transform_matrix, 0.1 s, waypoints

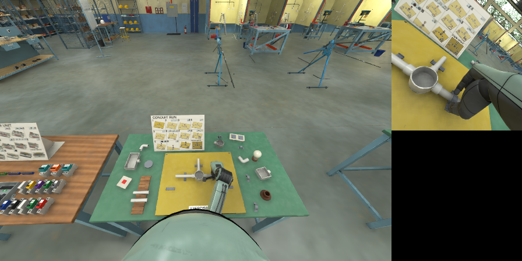R 541 -125 29, 1 -1 -100, 100 1 1, 13, tips 20 33 149, 21 76 150, 8 54 76, -14 52 68. Base. Head 0 45. Camera 111 0 891, 71 0 -71, 0 -100 0
matrix: -0.008 1.000 0.013 0.541 1.000 0.008 -0.007 -0.125 -0.008 0.013 -1.000 0.029; gripper: 0.013; thumb: 0.020 0.033 0.149; index: 0.021 0.076 0.150; middle: 0.008 0.054 0.076; ring: -0.014 0.052 0.068
base: 0.000 0.000 0.000
head: -0.001 0.784

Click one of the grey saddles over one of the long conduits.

matrix: -0.008 1.000 0.014 0.541 1.000 0.008 -0.008 -0.125 -0.008 0.014 -1.000 0.047; gripper: 0.022; thumb: 0.020 0.027 0.149; index: 0.020 0.084 0.150; middle: 0.008 0.054 0.078; ring: -0.014 0.050 0.073
head: 0.001 0.788
